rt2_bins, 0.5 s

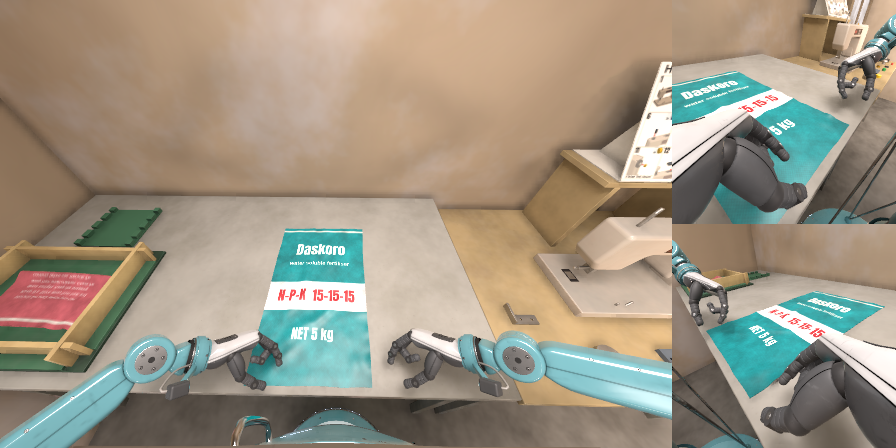R 245 -140 39, -41 56 -72, 85 52 -8, 21, tips 15 22 124, 15 72 125, 6 44 74. L 242 144 39, -41 -56 -72, -85 52 8, 20, tips 15 -22 124, 15 -71 125, 6 -44 75. Base. Head 0 46. Camera 134 0 610, 70 0 -72, 0 -100 0

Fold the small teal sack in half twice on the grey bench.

0 128 128 128 128 128 128 201 128 128 128 128 128 128 128 128 128 128 128 128 128 128 128 201 128 128 128 128 128 128 128 128 128 119 177 125 128 128
